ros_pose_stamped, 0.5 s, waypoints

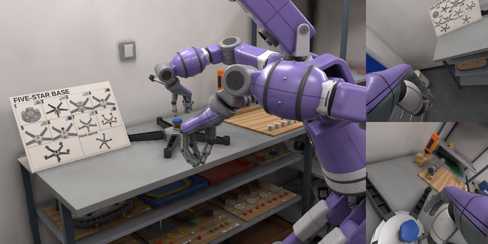R 489 -453 121, 0 1 -100, -65 -76 0, 54, tips 15 12 125, 23 82 125, 6 81 125, -10 41 66. L 380 338 222, 0 0 -100, -97 24 0, 0, tips 14 -41 123, 22 -50 125, 4 -50 125, -13 -51 122. Base. Camera 340 1218 582, 8 -95 -29, -100 -7 -4
right_pose: {position: {x: 0.4894, y: -0.4533, z: 0.1208}, orientation: {x: -0.938, y: 0.348, z: 0.000, w: 0.003}}
right_gripper: {position: 0.0538}
right_thumb: {thumb_x: 0.0151, thumb_y: 0.0125, thumb_z: 0.1246}
right_index: {index_x: 0.0234, index_y: 0.0816, index_z: 0.1254}
right_middle: {middle_x: 0.0061, middle_y: 0.0810, middle_z: 0.1251}
right_ring: {ring_x: -0.0100, ring_y: 0.0405, ring_z: 0.0663}
left_pose: {position: {x: 0.3802, y: 0.3380, z: 0.2220}, orientation: {x: 0.617, y: -0.787, z: -0.001, w: 0.000}}
left_gripper: {position: 0.0000}
left_thumb: {thumb_x: 0.0140, thumb_y: -0.0412, thumb_z: 0.1232}
left_index: {index_x: 0.0217, index_y: -0.0502, index_z: 0.1254}
left_middle: {middle_x: 0.0042, middle_y: -0.0497, middle_z: 0.1250}
left_ring: {ring_x: -0.0130, ring_y: -0.0511, ring_z: 0.1217}
base: {forward: 0.0000, left: 0.0000, turn_left: 0.000}

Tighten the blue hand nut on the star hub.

right_pose: {position: {x: 0.5060, y: -0.4537, z: 0.1204}, orientation: {x: -0.988, y: -0.153, z: -0.001, w: 0.003}}
right_gripper: {position: 0.0539}
right_thumb: {thumb_x: 0.0152, thumb_y: 0.0123, thumb_z: 0.1246}
right_ring: {ring_x: -0.0100, ring_y: 0.0405, ring_z: 0.0656}
left_pose: {position: {x: 0.3800, y: 0.3379, z: 0.2222}, orientation: {x: 0.617, y: -0.787, z: -0.001, w: 0.000}}
left_thumb: {thumb_x: 0.0149, thumb_y: -0.0435, thumb_z: 0.1225}
left_index: {index_x: 0.0213, index_y: -0.0476, index_z: 0.1247}
left_middle: {middle_x: 0.0043, middle_y: -0.0486, middle_z: 0.1244}
left_ring: {ring_x: -0.0130, ring_y: -0.0510, ring_z: 0.1217}
